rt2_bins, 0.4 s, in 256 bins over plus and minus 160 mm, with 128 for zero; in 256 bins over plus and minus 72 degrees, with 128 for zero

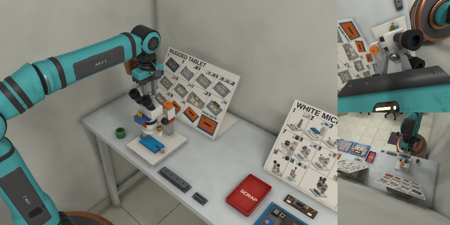R 560 36 280, 1 1 -100, -100 -1 -1, 31. Base. Camera 28 -745 934, 49 61 -62, 77 -64 -3

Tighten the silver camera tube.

0 128 128 128 127 128 206 184 128 128 128
